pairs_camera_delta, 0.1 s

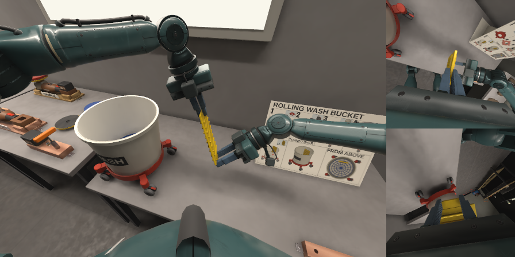R 88 102 492, -78 52 36, -15 41 -90, 40. L 26 -51 431, 34 69 63, 94 -24 -25, 6. Base. Head 0 42. Camera 630, 0 -74 -67

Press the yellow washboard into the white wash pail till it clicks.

R: position x=+0 y=+0 z=+0 rotation rx=+0.1 ry=-0.1 rz=+0.1 grip=-10 | L: position x=+0 y=+0 z=+0 grip=-6 | head pan=+0.0 tilt=-0.1
